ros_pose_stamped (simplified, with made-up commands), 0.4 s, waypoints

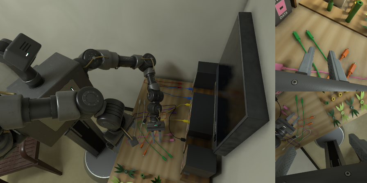R 455 35 467, 0 0 -100, 0 -100 0, 110. L 497 196 83, 43 -64 -64, -83 -56 0, 28. Base. Camera 692 -75 1084, -42 43 -80, 82 55 -13
right_pose: {position: {x: 0.4553, y: 0.0350, z: 0.4671}, orientation: {x: 1.000, y: 0.000, z: 0.000, w: 0.000}}
right_gripper: {position: 0.1100}
left_pose: {position: {x: 0.4972, y: 0.1958, z: 0.0831}, orientation: {x: 0.799, y: -0.427, z: 0.374, w: 0.198}}
left_gripper: {position: 0.0278}
base: {forward: 0.0000, left: 0.0000, turn_left: 0.000}

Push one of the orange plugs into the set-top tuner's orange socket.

right_pose: {position: {x: 0.4553, y: 0.0348, z: 0.4671}, orientation: {x: 1.000, y: 0.000, z: 0.000, w: 0.000}}
left_pose: {position: {x: 0.4610, y: 0.1661, z: 0.0798}, orientation: {x: 0.679, y: -0.599, z: 0.319, w: 0.280}}
